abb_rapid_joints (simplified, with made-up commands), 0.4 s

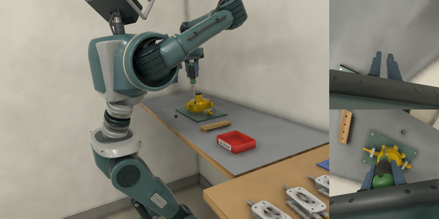R joints 113 9 -95 100 -69 85 59, 363 39 216, 1 0 -100, -49 87 -1, 31. L joints 92 68 -90 94 91 -92 131, 463 401 130, 0 0 -100, 96 27 0, 15. Torso joints 399. Base. Camera -234 -866 380, 41 87 -29, 88 -45 -11
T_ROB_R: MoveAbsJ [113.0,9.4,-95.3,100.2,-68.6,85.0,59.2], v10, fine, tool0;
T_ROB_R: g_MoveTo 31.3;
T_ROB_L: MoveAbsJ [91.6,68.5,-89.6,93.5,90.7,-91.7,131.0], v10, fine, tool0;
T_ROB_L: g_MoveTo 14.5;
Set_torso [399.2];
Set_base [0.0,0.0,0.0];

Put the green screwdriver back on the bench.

T_ROB_R: MoveAbsJ [115.4,11.0,-91.4,99.9,-67.9,87.3,52.1], v100, fine, tool0;
T_ROB_R: g_MoveTo 0.0;
T_ROB_L: MoveAbsJ [92.8,68.1,-89.0,95.3,90.3,-93.8,128.3], v40, fine, tool0;
T_ROB_L: g_MoveTo 57.1;
Set_base [-0.1,0.0,0.0];
